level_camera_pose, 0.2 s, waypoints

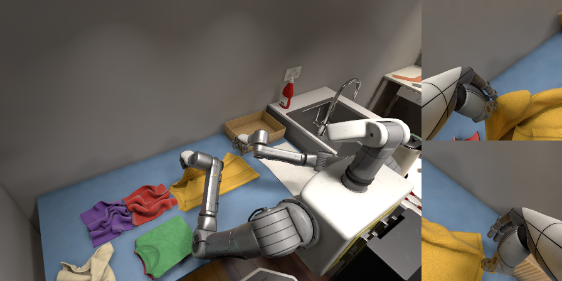R 218 999 1068, -6 99 10, -52 -11 85, 43, tips 14 21 134, 25 81 135, 7 81 135, -12 81 131. L -62 959 891, -10 98 16, 51 19 -84, 0, tips 20 -55 129, 27 -63 136, 6 -58 134, -11 -55 131. Base. Camera 1081, 4 66 75, 100 -5 0
R555750517494599510448489585043t500500500i500500500m500500500r500500500 L484740473490598516551519416000t500500500i500500500m500500500r500500500 B500500500

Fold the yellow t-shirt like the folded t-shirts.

R553750519496600507448492585044t500500499 L481740478492599513551516416000t503473483i494526488m500512494
